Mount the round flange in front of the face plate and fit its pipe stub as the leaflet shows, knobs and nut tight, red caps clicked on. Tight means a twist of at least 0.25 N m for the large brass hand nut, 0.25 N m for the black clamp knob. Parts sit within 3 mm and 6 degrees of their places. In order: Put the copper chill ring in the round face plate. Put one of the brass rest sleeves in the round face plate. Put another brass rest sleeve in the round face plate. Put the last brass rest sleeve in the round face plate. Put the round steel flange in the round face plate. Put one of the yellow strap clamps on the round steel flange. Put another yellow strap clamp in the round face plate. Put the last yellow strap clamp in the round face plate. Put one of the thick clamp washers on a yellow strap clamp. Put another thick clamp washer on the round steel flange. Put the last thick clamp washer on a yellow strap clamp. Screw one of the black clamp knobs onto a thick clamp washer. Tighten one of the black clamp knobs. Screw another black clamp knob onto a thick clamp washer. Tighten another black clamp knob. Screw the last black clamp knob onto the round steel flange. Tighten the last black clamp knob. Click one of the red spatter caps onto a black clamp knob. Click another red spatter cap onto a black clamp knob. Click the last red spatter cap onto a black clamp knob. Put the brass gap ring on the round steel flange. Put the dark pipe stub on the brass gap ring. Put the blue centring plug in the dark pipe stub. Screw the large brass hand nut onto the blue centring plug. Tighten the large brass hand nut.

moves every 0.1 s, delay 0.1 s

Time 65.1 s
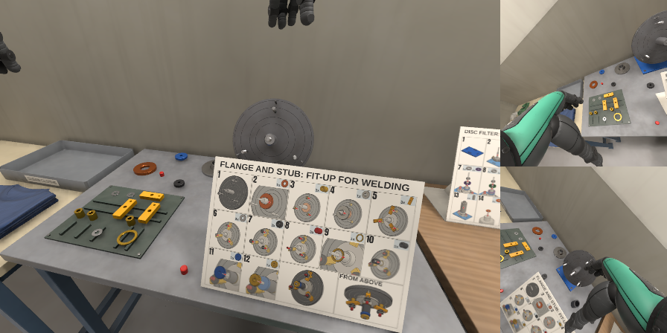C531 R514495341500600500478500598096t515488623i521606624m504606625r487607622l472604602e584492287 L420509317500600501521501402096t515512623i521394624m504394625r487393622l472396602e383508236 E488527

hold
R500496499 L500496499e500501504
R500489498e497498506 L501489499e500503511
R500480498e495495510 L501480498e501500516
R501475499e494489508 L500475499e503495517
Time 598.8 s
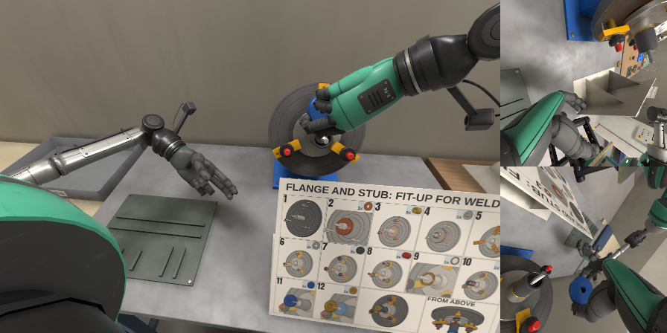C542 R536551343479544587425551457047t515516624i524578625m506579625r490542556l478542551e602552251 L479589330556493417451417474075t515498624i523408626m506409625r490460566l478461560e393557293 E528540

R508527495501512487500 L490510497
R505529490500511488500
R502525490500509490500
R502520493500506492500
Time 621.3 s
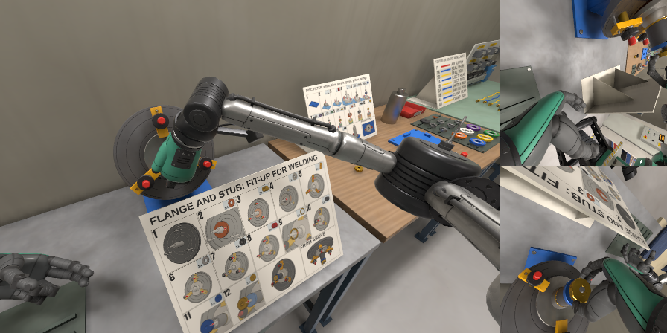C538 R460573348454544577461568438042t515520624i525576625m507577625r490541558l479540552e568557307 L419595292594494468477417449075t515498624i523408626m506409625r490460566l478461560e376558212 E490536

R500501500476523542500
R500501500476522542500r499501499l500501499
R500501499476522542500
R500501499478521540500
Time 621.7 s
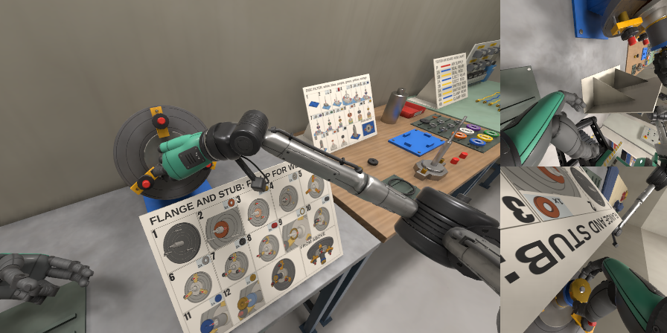C538 R460574348454544577416507446042t514520624i525576625m507577625r490542556l478541551e577575296 L419595292594494468477417449075t515498624i523408626m506409625r490460566l478461560e376558212 E490536

R500501499486514526500
hold
hold
hold
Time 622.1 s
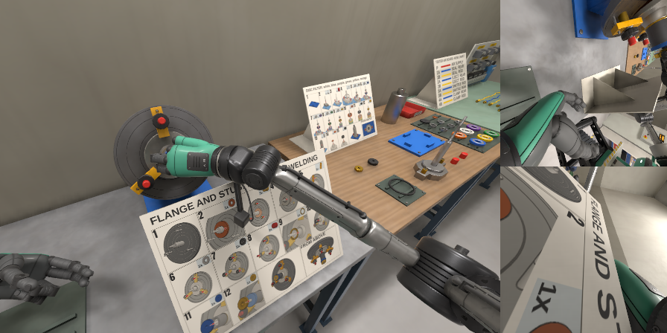C538 R460574348454543577412472463042t514520624i525576625m507577625r490542556l478542551e576585289 L419595292594494468477417449075t515498624i523408626m506409625r490460566l478461560e376558212 E490536

Rt502513498i499494499m500493498
R500500500501499498500t500499500i500499500m500499500
R500500500504496493500i500501500m500501500
R500500500508493486500t500499500i500502500m500502500
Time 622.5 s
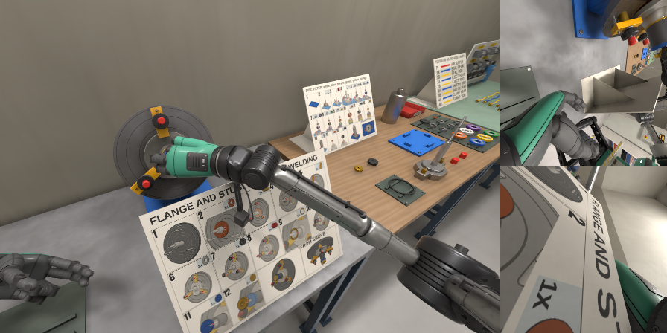C538 R460574348454543577411474461044t514518624i525576625m507578626r490542556l478542551e576584289 L419595292594494468477417449075t515498624i523408626m506409625r490460566l478461560e376558212 E490536

R500499501515487474500t500499500i500503500m500502500
R500499501521480464500t499498500i500503500m500503500
R500498500524477459500t500492500i500506500m500506500r500500503l500499503
R500498499524477458500t500493500i499505500m500504500r500499503
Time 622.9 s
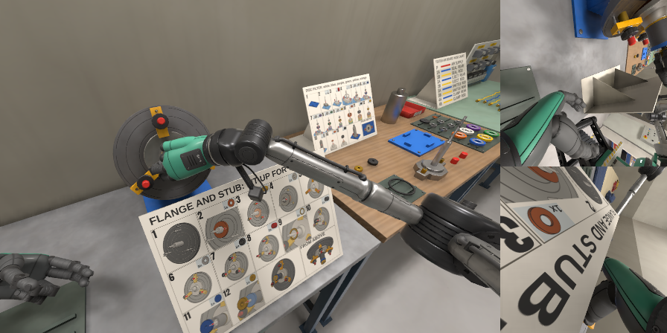C538 R460574348454542578426530440052t514514624i525581625m507582626r490542557l478541552e575565302 L419595292594494468477417449075t515498624i523408626m506409625r490460566l478461560e376558212 E490536

R499498499524477457500t501496500i499503500r500498507l501498506
R499498500524477457500r500500504
R499498500524477457500r500500504l500500503
R499499500525478458500l500500502
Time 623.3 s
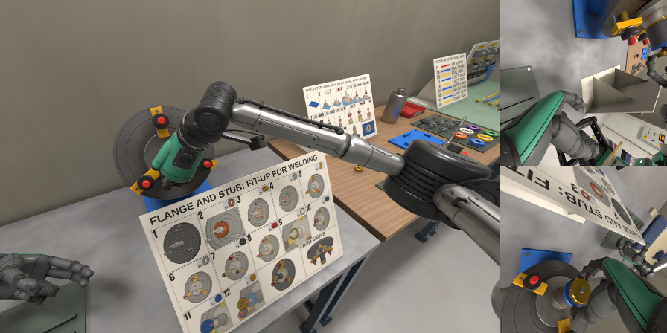C538 R460573348453543577483581444059t515510624i524584625m507584626r490541563l478539557e563547310 L419595292594494468477417449075t515498624i523408626m506409625r490460566l478461560e376558212 E490536

R499499499525478458500r500500502
R499499499525478458500r500500502
R498499499525478458500l501500501
R498500499525478458500r500499501
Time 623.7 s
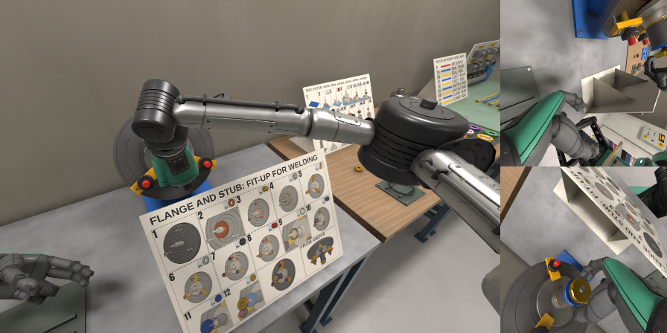C538 R460573348454543577550585482059t515510624i524584625m507584626r490541565l478539559e549533311 L419595292594494468477417449075t515498624i523408626m506409625r490460566l478461560e376558212 E490536

R498500499525477457500
R499500499525477457500
R499500498525478458500
R498501498523479461500
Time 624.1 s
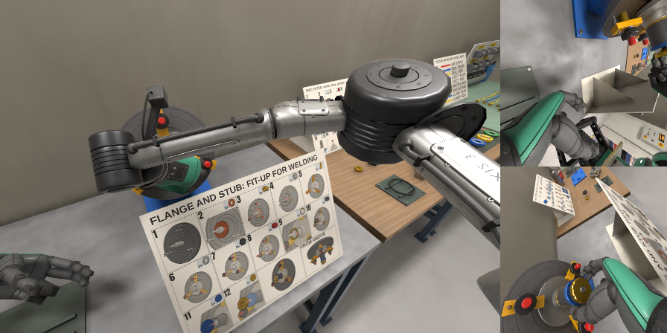C538 R460573348455544578586545524059t515510624i524584625m507584626r490540566l479539559e540526309 L419595292594494468477417449075t515498624i523408626m506409625r490460566l478461560e376558212 E490536

R498501498515487475500
hold
hold
hold
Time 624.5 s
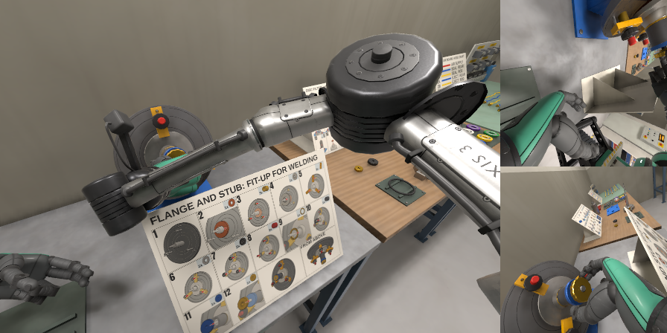C538 R460573348455543578589513544059t515510624i524584625m507584626r490540566l479539559e534520307 L419595292594494468477417449075t515498624i523408626m506409625r490460566l478461560e376558212 E490536

R500500500499500501500t500506500i500494500m500494500
R500500500498501502500t500512500i500489500m500488500
R501500500496503507500t500503500i500496500m500495500
R500500500492507514500t501504500m500498499r500500499l500500499
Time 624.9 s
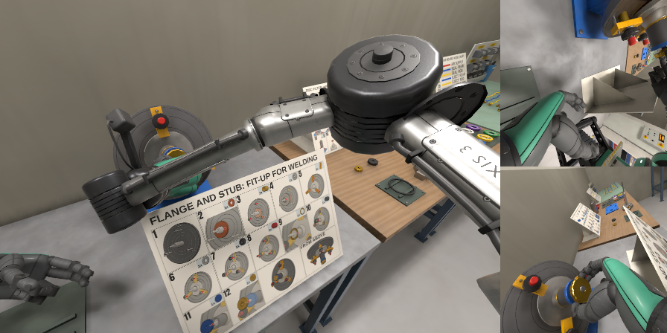C538 R460573348455544578589518541045t515518624i524577626m507578626r490540566l479539559e535521307 L419595292594494468477417449075t515498624i523408626m506409625r490460566l478461560e376558212 E490536

R499500500485513526500t501512498i499496499m499495498r500500497l500500498
R499499500478519536500t502522495i499490498m499490496l501500497
R500499500475522541500i498489498m499489497r500500497
R501500500475523542500t501523494i498485497m500485496r500500497l501501498
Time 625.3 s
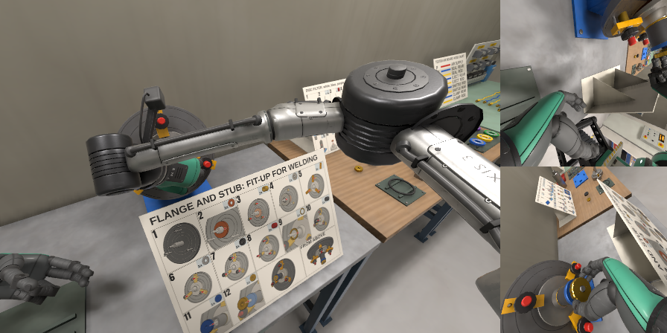C538 R460573348455544577576564508042t516521624i524578625m506578625r490540563l479539557e542528310 L419595292594494468477417449075t515498624i523408626m506409625r490460566l478461560e376558212 E490536

R502500500475523542500i498485498m500485497l500500498
R501500500475523542500r500500497l500500498e531526504
R501500500475522542500m500487497l500500498
R501500500476522542500r500501497l500501498
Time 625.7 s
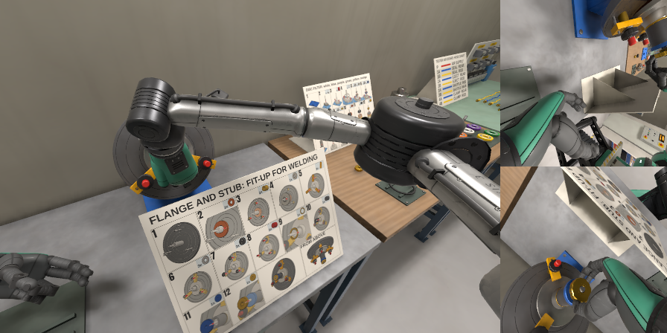C538 R460572348455544577529589466042t515520624i524576625m506576625r490540560l479540554e551536311 L419594292594494468478417449075t515498624i523408626m506409625r490460566l478461560e376557212 E490536

R501500500476522542500
R501500500475523542500t501525494r500501498l500501498
R500500500475523543500
R500501500476523543500
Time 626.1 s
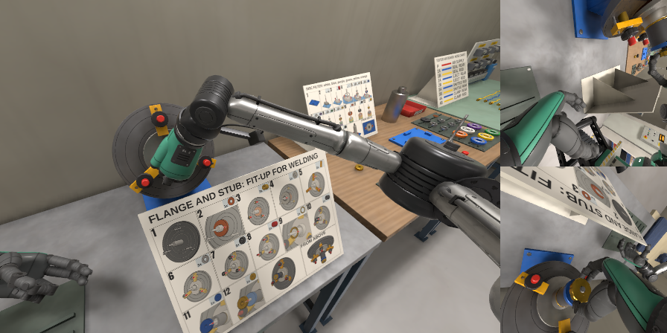C538 R460573348454544577453562437042t514520624i524576625m506576625r490541557l478541552e568555307 L419594292594494468477417449075t515498624i523408626m506409625r490460566l478461560e376557212 E490536

R500501500476522542500t502525494i498488498r500501499l500501499
R500501500476522542500
R500501499476523542500
R500501499478521540500r499502499
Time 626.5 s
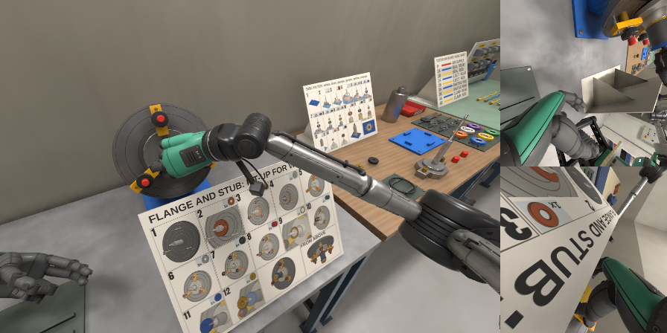C538 R460573348454544577413498450042t514520624i524576625m506577625r490542556l478542551e577574296 L419594292594494468477417449075t515498624i523408626m506409625r490460566l478461560e376557212 E490536

R500501500486513526500
hold
R500500500500501501500
hold
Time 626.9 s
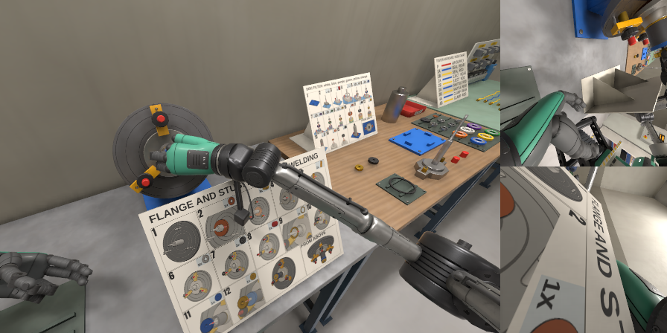C538 R460573348453543577412472462042t514520624i524576625m506577625r489543555l478542551e577583290 L419594292594494468477417449075t515498624i523408626m506409625r490460566l478461560e376557212 E490536

hold
R500500500501500499500t503518496i498490498m501490497
R500500500502499498500t501506499i499497499m500497499
R500500500504497493500t500499500i500501500m500501500
R500500500508493487500t499499500i500501500m500501500
